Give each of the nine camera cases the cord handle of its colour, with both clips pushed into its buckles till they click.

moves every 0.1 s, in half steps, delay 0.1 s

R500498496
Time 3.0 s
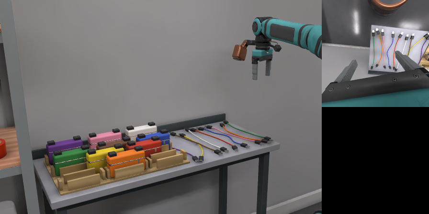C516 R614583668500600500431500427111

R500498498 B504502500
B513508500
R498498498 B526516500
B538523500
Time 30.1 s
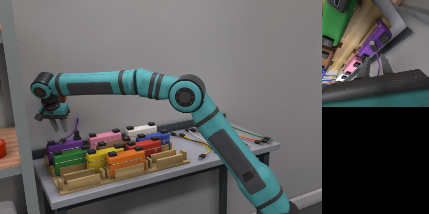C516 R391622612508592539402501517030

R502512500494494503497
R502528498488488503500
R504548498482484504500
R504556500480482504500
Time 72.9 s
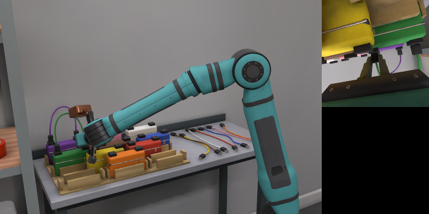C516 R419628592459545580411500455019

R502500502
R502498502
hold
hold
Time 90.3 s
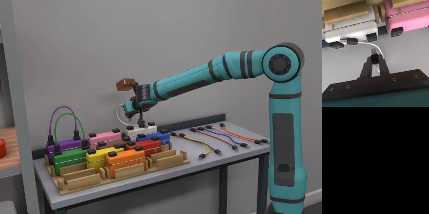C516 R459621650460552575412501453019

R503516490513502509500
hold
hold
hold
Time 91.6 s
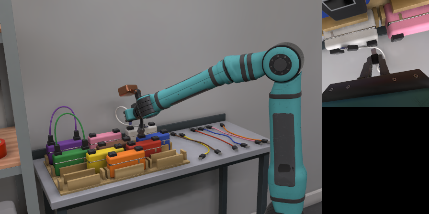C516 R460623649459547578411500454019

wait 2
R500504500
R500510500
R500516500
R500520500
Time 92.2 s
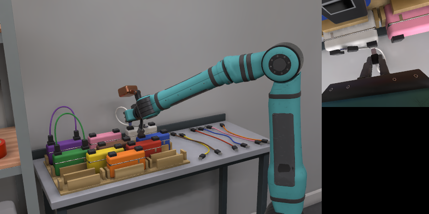C516 R459624649459547578411500454019

R500520500
R502522500
R502526500
R502530498
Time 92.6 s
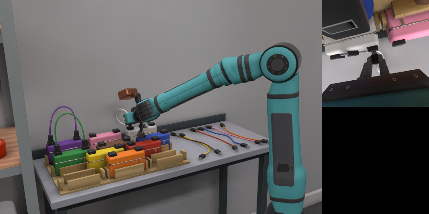C516 R459628649459546579411500454019

R502526498
hold
R502508500
R502502500
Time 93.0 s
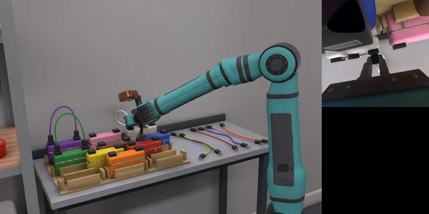C516 R459629649459546579411500453019

R502500500
hold
hold
hold
R502496500500500500500
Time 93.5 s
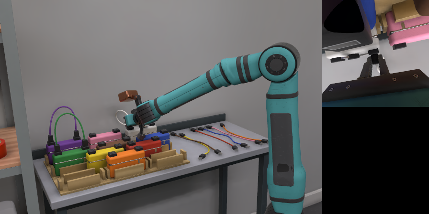C516 R459629649459546579411500454019

hold
hold
hold
R502498498500500500511
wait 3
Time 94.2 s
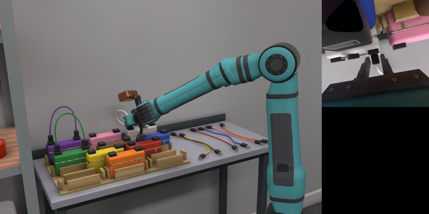C516 R459629649459546579411500454030

R502496500
R506494495
R509488487498498500500
R514476478496498496500
R517462472491496491500
R521454474484494482500
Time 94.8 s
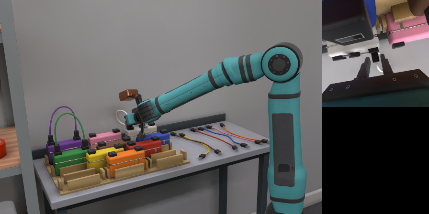C516 R461626647459548578412501453030

R524452477475492474500
R525456485468488467500
R521464494464484461500
R518470500460478458500
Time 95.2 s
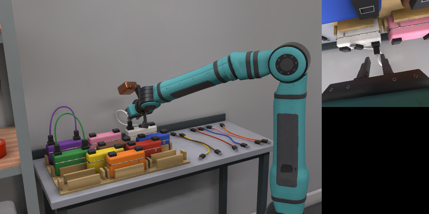C516 R464620644465565568415508448030

R517478506457472454500
R516488514453462449500
R514498521450452443500
R515506529448438439500
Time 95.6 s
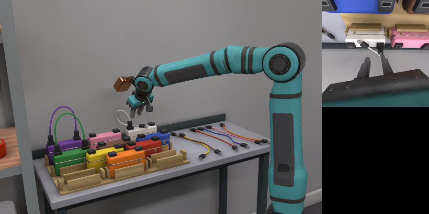C516 R467618646476586544428515432030

R518514534447424437500
R520520534450418443500
R519522532455420452500
R517522526462434464500
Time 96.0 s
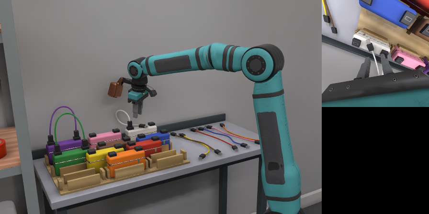C516 R469620652494599513466510406030

R514518523469448473500
R510514515480466482500
hold
hold
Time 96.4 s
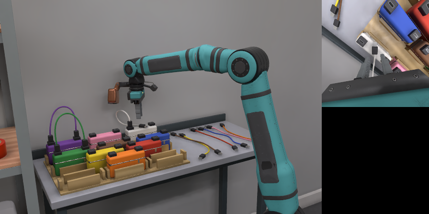C516 R471623655505600500490500401030

hold
hold
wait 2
R506508497500510496497
R512520495499520492500
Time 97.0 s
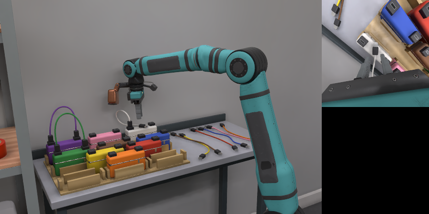C516 R471623655506600499491500400030

R516538494497528488500
R516546494497530486500
R512544497499522488500
R508534497
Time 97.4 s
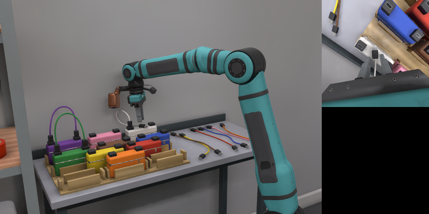C516 R473629654511599497477499403027

hold
R504508498
hold
hold
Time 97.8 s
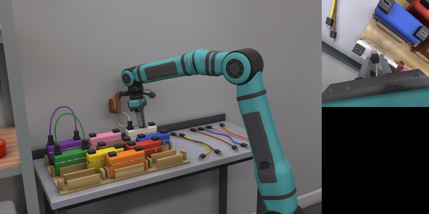C516 R473633654514599496473500404027

hold
R502496500497492492495
R500496500496482482500
R500496500492472465500
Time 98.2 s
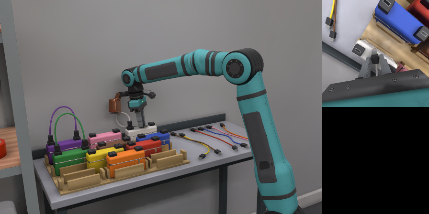C516 R473633654515599496475500403022

R498496500491468451500
R498496498491472449500
R500496498493480452500
R502500498497490468500
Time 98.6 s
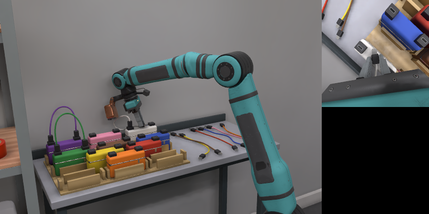C516 R473633654538592496491500400023

R502504498498496482500
hold
hold
hold
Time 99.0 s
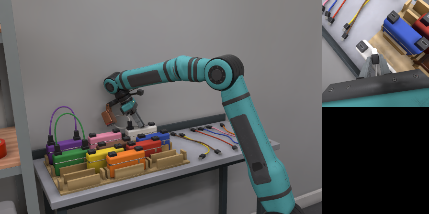C516 R473633654548588497494499400022

hold
R502498500
hold
R502498500500500500490
R502498500500500500490
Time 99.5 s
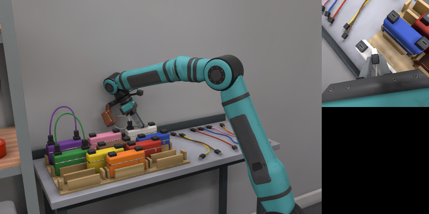C516 R473633654548587496494499400022

R502498500500500500490
R502498500500500500490
R502498500500500500491
R502498500500500500491
R502494500502500502500
R504486500504500504500
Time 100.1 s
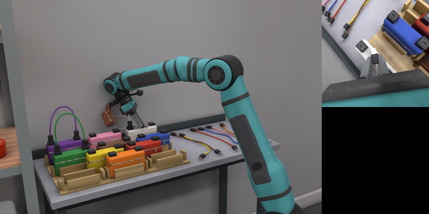C516 R473633654548587496494499400019

R506476501511500509500
R508466503522498518500
R513456505535500531500
R515448509551502545500
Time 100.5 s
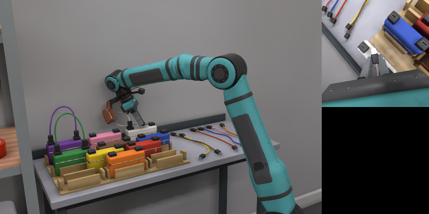C516 R474630655542591505494508401019

R519444510560508560500
R524448514568516573500
R526458515567526584500
R526468515562536592500
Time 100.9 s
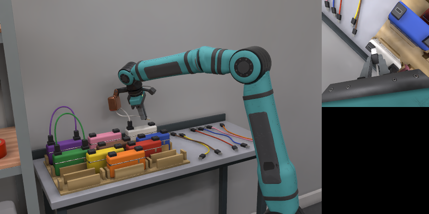C516 R477622657511593534478536409019

R524478514554544597500
R524484514544550600500
R523490512534550597500
R521498510527544588500
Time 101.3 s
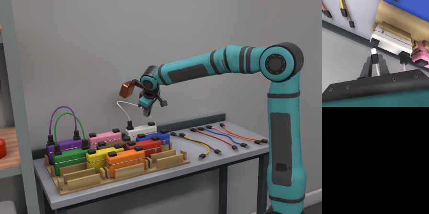C516 R480619660479578559438536431019

R519504508522538578500
R515508507519532566500
R513512505516526559500
R510512503513520549500
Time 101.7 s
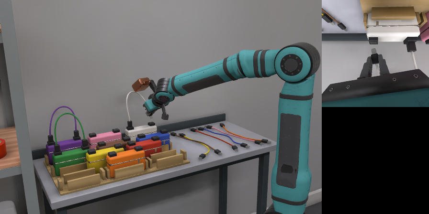C516 R483620661465559573416514448019

R508514501508514537500
R504512500505508526500
R502508500
hold
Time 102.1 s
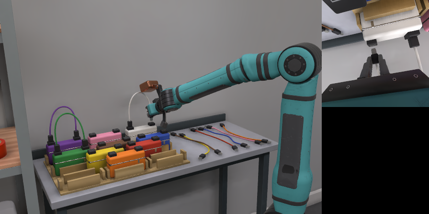C516 R484623662460550577412501453019

hold
hold
hold
hold
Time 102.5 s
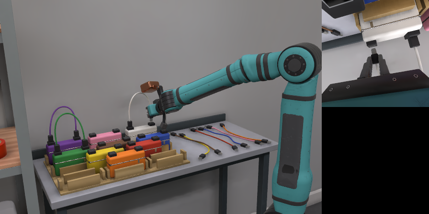C516 R484623662460549577411500454019

hold
R504504500
R504510500
R504516500
R502520498
